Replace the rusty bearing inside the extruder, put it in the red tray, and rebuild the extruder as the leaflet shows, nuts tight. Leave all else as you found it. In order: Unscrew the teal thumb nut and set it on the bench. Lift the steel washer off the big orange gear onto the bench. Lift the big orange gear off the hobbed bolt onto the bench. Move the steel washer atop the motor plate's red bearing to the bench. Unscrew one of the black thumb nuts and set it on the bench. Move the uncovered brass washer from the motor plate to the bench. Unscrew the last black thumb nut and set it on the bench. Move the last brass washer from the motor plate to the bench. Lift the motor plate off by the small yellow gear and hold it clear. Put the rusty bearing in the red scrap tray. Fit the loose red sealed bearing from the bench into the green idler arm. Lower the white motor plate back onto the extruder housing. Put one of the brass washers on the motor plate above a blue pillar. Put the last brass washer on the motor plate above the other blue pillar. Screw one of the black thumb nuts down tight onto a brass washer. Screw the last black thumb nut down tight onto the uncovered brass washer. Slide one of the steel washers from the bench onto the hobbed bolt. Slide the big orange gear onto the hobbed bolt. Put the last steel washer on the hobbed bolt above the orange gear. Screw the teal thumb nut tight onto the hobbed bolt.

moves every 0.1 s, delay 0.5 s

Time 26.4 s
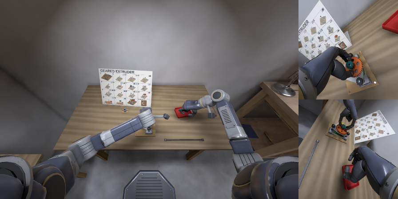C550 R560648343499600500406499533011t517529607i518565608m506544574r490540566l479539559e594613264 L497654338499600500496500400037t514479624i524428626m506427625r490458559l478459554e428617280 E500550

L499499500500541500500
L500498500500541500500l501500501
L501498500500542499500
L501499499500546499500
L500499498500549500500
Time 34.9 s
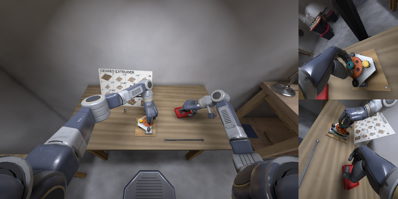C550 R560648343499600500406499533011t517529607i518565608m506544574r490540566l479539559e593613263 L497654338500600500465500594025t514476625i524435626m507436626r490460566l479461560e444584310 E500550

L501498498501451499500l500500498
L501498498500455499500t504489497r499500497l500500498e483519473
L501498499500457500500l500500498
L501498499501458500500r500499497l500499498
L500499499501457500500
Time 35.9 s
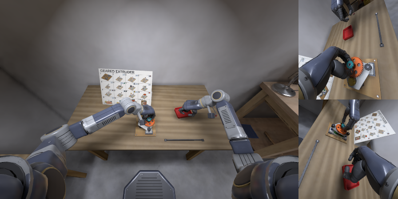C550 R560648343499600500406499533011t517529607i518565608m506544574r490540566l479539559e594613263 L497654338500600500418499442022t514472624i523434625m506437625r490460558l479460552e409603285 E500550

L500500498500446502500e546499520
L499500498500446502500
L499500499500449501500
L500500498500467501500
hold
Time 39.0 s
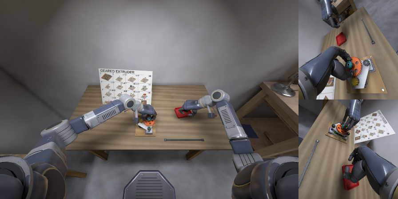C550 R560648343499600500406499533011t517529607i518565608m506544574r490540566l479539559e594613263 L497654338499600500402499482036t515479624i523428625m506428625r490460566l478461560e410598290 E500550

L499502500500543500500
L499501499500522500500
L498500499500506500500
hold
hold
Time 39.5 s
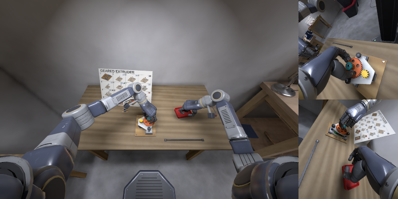C550 R560648343499600500406499533011t517529607i518565608m506544574r490540566l479539559e594613263 L497653338500600500428500569036t515479624i523428625m506428625r490460566l478461560e428590305 E500550

hold
Lt500498500i500502500m500502500
L500499499501499500500t500496500i500505500m500505500
L499499499501498500500t500496500
L498500498500497500500t500496500i500505500m500505500
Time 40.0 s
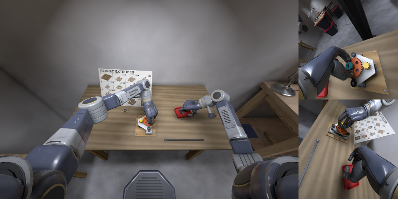C550 R560648343499600500406499533011t517529607i518565608m506544574r490540566l479539559e593613263 L497654338500600500460500592036t515479624i523428625m506428625r490460566l478461560e441586309 E500550

L499499498500496500500t500497500i500505500m500505500
L500499498500492500500t500501500i500505500m500505500
L499499499500476500500i500505500m500499500e475506494
L499499499500459500500t501496499i500501499m500501499
L499499498500451500500t501490498i500501499m500503498r500500498l500500498
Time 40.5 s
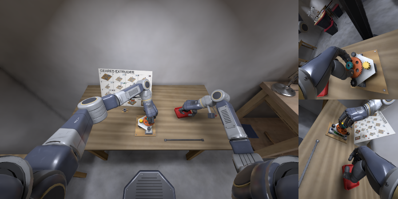C550 R560648343499600500406499533011t517529607i518565608m506544574r490540566l479539559e593613263 L497654338500600501458500591028t515475624i523432625m506432625r490460566l478461560e440586309 E500550

L499498499500449500500t501489498i499503498m500506498r500500497l501500497e456518473
L500498499500449500500t501493499m500505499r500500497
L501498499501450499500t502492499m499506498r500500497l501499497
L501498499501453499500t502491498i499504499r500500497e476509477
L500498500500456499500t502489498i499505499r500500497l501499498
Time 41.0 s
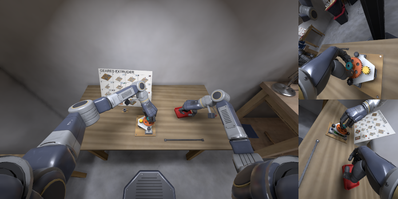C550 R560648343499600500406499533011t517529607i518565608m506544574r490540566l479539559e593613263 L497654338499600500428499570025t514476624i524438626m507434625r490460566l478461560e429589305 E500550

L500498500500458500500m500506498r500500497l500500498
L500498500500458500500l500500498
L499499500500456499500r500499498l500500498
L498499500500453500500
L498499499500450501500
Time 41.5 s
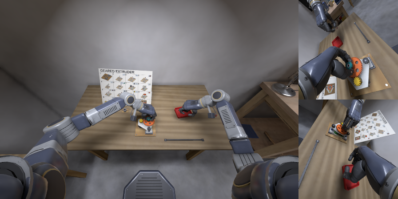C550 R560648343499600500406499533011t517529607i518565608m506544574r490540566l479539559e594613263 L498654338499600501401499483023t514474624i523437625m506435625r490460561l479460555e409598291 E500550

L499499498501449501500m500507498r499499499l500499499e540523494
L499500498501449501500
L499500498500449501500e543504514
L498500498500448501500t501489497r500499499l500499499
L498501499500448501500
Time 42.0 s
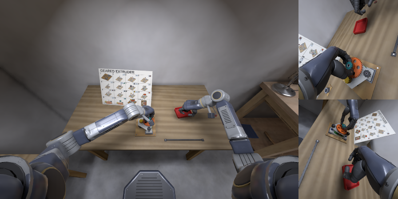C550 R560648343499600500406499533011t517529607i518565608m506544574r490540566l479539559e594613263 L498654339500600500446500416023t514474624i523437625m506435625r490459558l479460552e414610280 E500550

L499501498500455501500t501490498r500499499e540491518
L500500497500475500500t501491498i500504499m500506498
Lt501493498m500505498
Li499503499
hold
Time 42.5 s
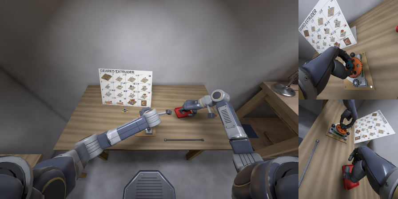C550 R560648343499600500406499533011t517529607i518565608m506544574r490540566l479539559e594613263 L497654339500600501539500408023t514474624i523437625m506435626r490458557l478459551e436617282 E500550

hold
L499500499499501500500t501493499m500504499
L499500499500502500500t500497500i500501500m500502500
L499500499500504500500t500501500i500499500m500499500
L499499498500509500500t500502500i500498500m500498500
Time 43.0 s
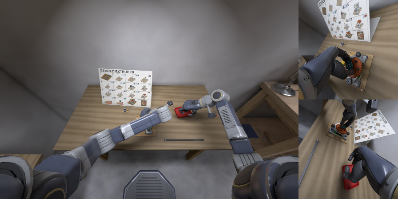C550 R560648343499600500406499533011t517529607i518565608m506544574r490540566l479539559e593613263 L497654338500600501573500432023t514474624i524438625m506435625r490457556l478458551e446614287 E500550

L499498498500525500500t500503500i500497500m500497500
L499497499500541500500t500504500i500496500m500496500e464506487
L499498499500547500500i500494500m500495500r500501502l500501501
L499499500500549500500t501501500i500495500r500502506l501502505e458501484
L499499500500549500500i500496500r500501505l500501504
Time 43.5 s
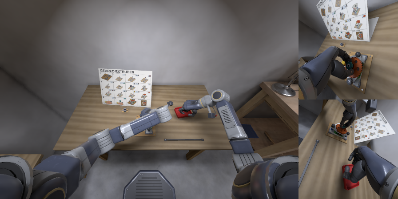C550 R560648343499600500406499533011t517529607i518565608m506544574r490540566l479539559e593613263 L497654338500600500570500429025t514475624i524437625m506434626r490457556l478458551e446614287 E500550

L499498500500549500500r500501503l501502504e460488495
L499499500500549500500r500500502l501502503
L499499500500549500500r500500502l501501503
L499499499499547499500r500500502e473465523
L499499499499544499500r500500502
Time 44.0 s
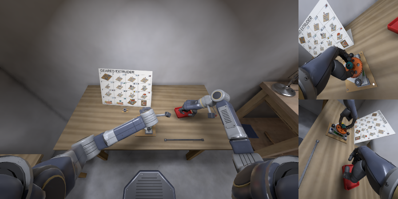C550 R560648343499600500406499533011t517529607i518565608m506544574r490540566l479539559e594613264 L497653339499600500506500400035t514479624i524430625m507428626r490459558l478459552e428617280 E500550

L499499500499542500500r500500502l500500501
L500499500500542500500r500500502l500500501
L501498500500544499500
L501498499500547499500r500501501
L501498498500549500500
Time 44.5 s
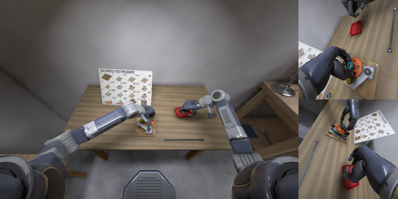C550 R560648343499600500406499533011t517529607i518565608m506544574r490540566l479539559e594613263 L498653338499600500424499436036t515479624i524428625m507427626r490459563l479461558e409605283 E500550

L500499498500550500500
L499500499500550500500e546481528
L499502500500549500500
L499502500500540500500
L499500499500520500500
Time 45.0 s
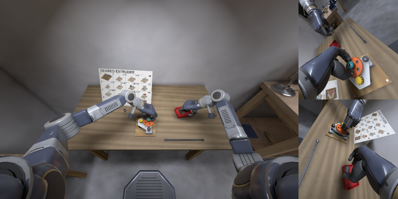C550 R560648343499600500406499533011t517529607i518565608m506544574r490540566l479539559e594613263 L497653338499600500401499513036t515479624i524428625m507427626r490459566l479461559e413594296 E500550

L498499499500505500500
hold
hold
L499500499
Lt500497500i500503500m500504499
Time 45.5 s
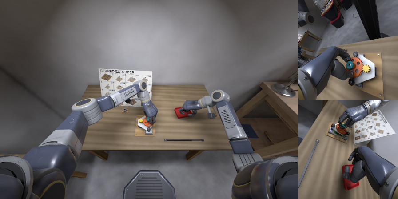C550 R560648343499600500406499533011t517529607i518565608m506544574r490540566l479539559e593613263 L497654338500600500448500585036t515479624i524428625m507427626r490460566l479461559e437586308 E500550

Lt500495500i500504500m500506499
L499500498500499500500i500504500
L499499498500498500500t500496500i500504500m500505500
L499499499500498500500t500496500i500504500m500504500
L499499499501497500500t500501500i500504500m500499500
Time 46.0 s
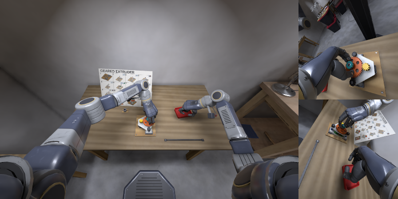C550 R560648343499600500406499533011t517529607i518565608m506544574r490540566l479539559e594613263 L497654338500600500452500588036t515479624i524428625m507427626r490460566l479461559e438586309 E500550

L499499498501493500500t500498500i500501500m500501500
L499499498500477500500t501493498i500501499m500503499r500500499e475506493
L499499498500461499500t501490498i499502499m500504499r500500497l501499498
L499499498500453499500t501493498
L499498498500451499500t502493499i499503500r500500497l501499497e458515474
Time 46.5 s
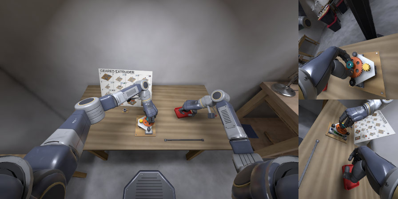C550 R560648343499600500406499533011t517529607i518565608m506544574r490540566l479539559e594613263 L497654338500600500450500587025t515474625i524433625m507434625r490460566l479461559e438586309 E500550

L500498499500451500500t502492498i499504499m499504498r500500497
L501498499500452500500t502490498i499505499m499505498r500500497l500500498
L501499499500455500500r500500497l500500498e481515476
L500499499500456500500t502489498i500506499m500506499l500500498e491521475
L500498500500457500500t502489497r500499497l500499498
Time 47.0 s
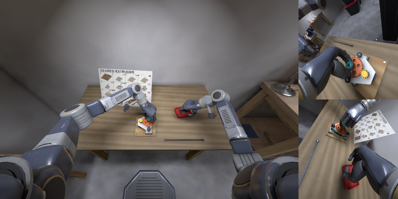C550 R560648343499600500406499533011t517529607i518565608m506544574r490540566l479539559e594613263 L497654338499600500413499550024t514473624i524434625m507434625r490460564l479461557e422592302 E500550

L500498500500457499500
L499499500501456500500
L499499500501453500500m500505498r500499498l500499498
L499500499500451500500
L499500498500450501500e539519498
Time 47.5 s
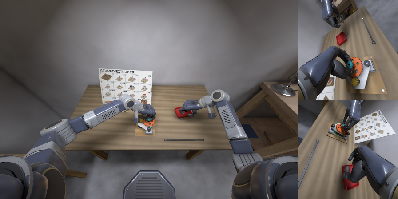C550 R560648343499600500406499533011t517529607i518565608m506544574r490540566l479539559e594613263 L497654338499600500407499464023t514472624i524434625m506435625r490460560l479460554e408600288 E500550

L499500497500450501500t503488497r499498499
L499500498500450501500e542502516
L498500498499450501500
L498501498499450501500
L499501498499457501500e539490519
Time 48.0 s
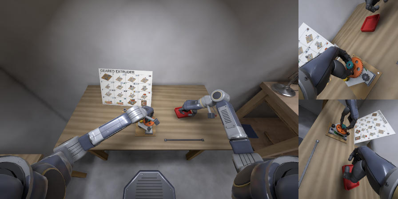C550 R560648343499600500406499533011t517529607i518565608m506544574r490540566l479539559e594613263 L498653339501600500466501406022t514473624i524435626m506436625r490459556l478459551e419615277 E500550

L500500498499476501500
L499500498500492501500
hold
hold
Lt502491498i498504498m500504498
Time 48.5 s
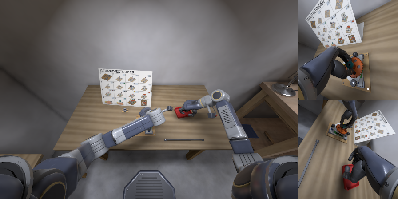C550 R560648343499600500406499533011t517529607i518565608m506544574r490540566l479539559e594613263 L497653339501600501556500417022t515472624i524435626m506436625r490457556l478458551e441617283 E500550

Lt502493499i499503499m500503499
L500500499499501500500t501497500i500502500m500501500
L499500499500502500500t500500499i501500500m500500501
L499500499500504500500t500501500i500499500m500498500
L499500499500506499500t500503500i500497500m500497500
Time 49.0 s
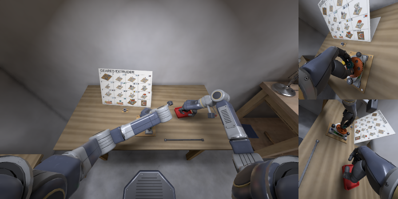C550 R560648343499600500406499533011t517529607i518565608m506544574r490540566l479539559e594613263 L497653338500600501573501432022t515472624i524435626m506436625r490457556l478458551e447615286 E500550

L499499499500519499500t500504500i500496500m500496499
L499497499500537500500t500505500i500494500m500494500r500501502l500501501
L499497499500546500500t500503500i499496500r500502506l501502505e460505484
L498498499500548500500t500501500r500501504l500501504
L498499499500549500500r501503504l500501503e460499485
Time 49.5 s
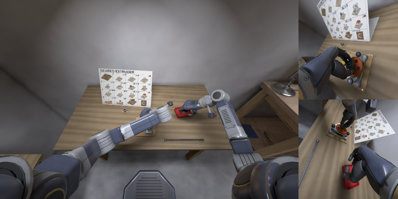C550 R560648343499600500406499533011t517529607i518565608m506544574r490540566l479539559e593613263 L497653338499600500571501429025t515474624i525434625m506435626r490457556l478458551e446615286 E500550

L500499500500549500500r500502504l500500502
L500499501500549500500e462483502
L500499500500549500500r500500502l501500502
L499499499500547500500r500500502
L499500499499546499500r500499502l500500502
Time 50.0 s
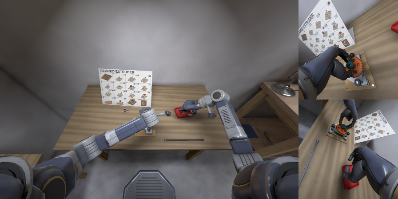C550 R560648343499600500406499533011t517529607i518565608m506544574r490540566l479539559e594613263 L497653338500600500512500401036t515479624i524427625m506428625r490459560l478460555e430618279 E500550

L499499499499544499500l500500502
L499498500500543500500
L500498500500544500500
L501499499500546499500
L501499498500548499500
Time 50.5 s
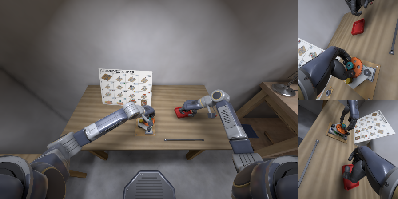C550 R560648343499600500406499533011t517529607i518565608m506544574r490540566l479539559e594613263 L498653338499600500428499431036t515479624i524427625m506428625r490461565l479460557e411608281 E500550

L500499498500549500500
L500499499500550500500e543480530
L499501500500549500500
L499502500500543500500
L499501499500524500500
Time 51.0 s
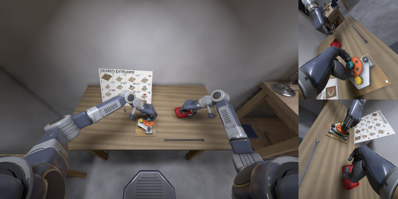C550 R560648343499600500406499533011t517529607i518565608m506544574r490540566l479539559e594613263 L497653338499600500400499508036t515479624i524427625m506428625r490460566l478460559e413596294 E500550

L499499499500507500500
hold
hold
hold
Lt500498500i500502500m500502500
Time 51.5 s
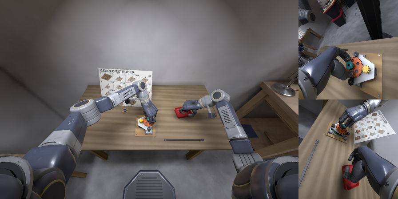C550 R560648343499600500406499533011t517529607i518565608m506544574r490540566l479539559e594613263 L497654338500600500445500584036t515479624i524427625m506428625r490460566l478460559e435587308 E500550

L499500498500499500500t500495500i500505500m500505500
L499500498500498500500i500505500m500505500
L499500499500497500500t500496500i500505500m500505500
L499499499500496500500t500496500i500505500m500505500
L499499498500492500500t500501500i500505500m500505500e492499499
